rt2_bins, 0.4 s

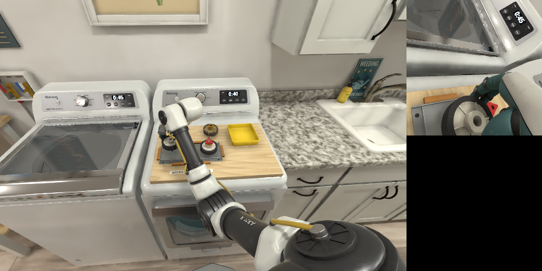R 585 -223 1058, 4 -2 -100, 95 31 3, 69, tips 14 3 125, 24 87 126, 6 87 125, -10 42 56, -22 41 52. Base. Head -33 40. Camera 65 -50 1544, 64 -41 -65, -54 -84 0

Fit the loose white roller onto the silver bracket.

0 129 127 102 128 128 128 112 129 128 129 128 128 128 128 128 128 128 128 128 128 129 127 128 128 128 128 128
